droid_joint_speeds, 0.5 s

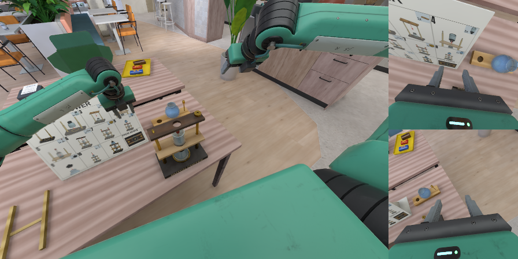R joints 144 65 -122 130 -101 75 71, 533 -318 1141, 65 -8 -75, -13 -99 -1, 60. L joints 82 30 -74 102 -111 102 83, 624 119 977, 26 8 -96, 28 -96 0, 48. Torso joints 580. Base. Camera 128 -26 1366, 61 -21 -77, -33 -94 0

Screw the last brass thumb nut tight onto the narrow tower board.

[-0.04, 0.13, 0.09, 0.00, -0.07, -0.04, -0.20, 0.46, -0.23, -0.31, -0.09, -0.14, 0.04, -0.06, 0.29, 0.57, -0.009, 0.000, 0.000, 0.000]
